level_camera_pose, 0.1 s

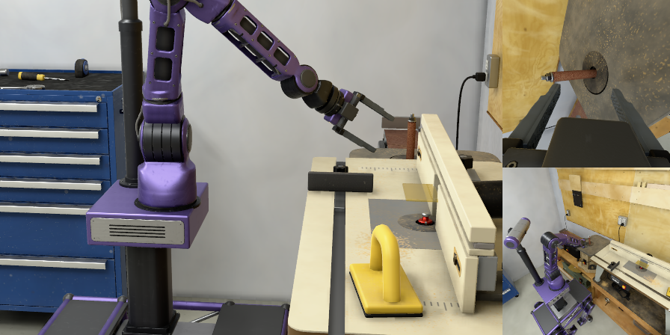R 300 435 1858, 80 54 27, -50 84 -19, 73. Camera 1470, 0 27 96, 100 0 0
R575609714580554527450584481073

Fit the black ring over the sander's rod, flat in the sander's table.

R573603714583549528455587482080
